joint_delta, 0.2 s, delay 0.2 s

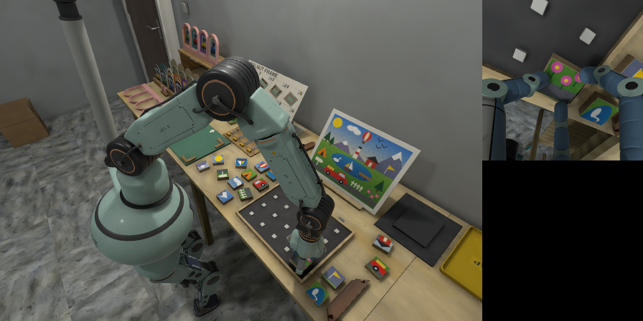R joints 54 43 101 10 33 22, 284 -420 49, 1 0 -100, 10 -100 0, 43, tips 0 -26 145, 28 14 146, -28 14 146. Torso joints 295. Base. Camera -41 -633 805, 37 63 -69, 85 -53 -4

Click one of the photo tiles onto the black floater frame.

R498518497504485496484t500504498i489496496m511496496 B500500500
